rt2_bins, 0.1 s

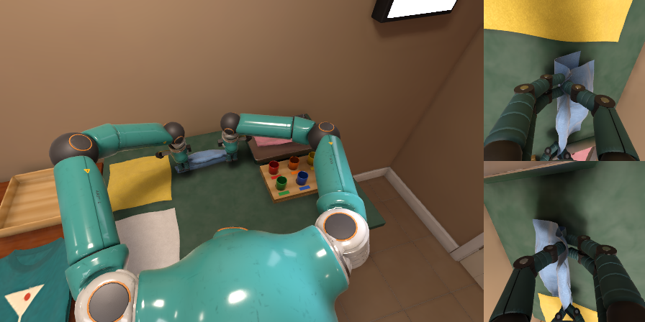R 590 -97 908, 28 1 -96, -96 -2 -28, 0, tips 0 -7 144, 12 9 146, -12 10 146. L 591 90 909, 28 0 -96, 96 0 28, 0, tips 0 6 143, 12 -7 146, -12 -7 145. Base. Camera -118 29 1685, 64 -16 -75, -26 -97 -1

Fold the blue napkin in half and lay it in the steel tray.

0 123 128 123 128 131 128 254 128 128 128 128 128 128 128 128 128 123 128 124 128 130 128 255 128 128 128 128 128 128 128 128 128 128 128 128
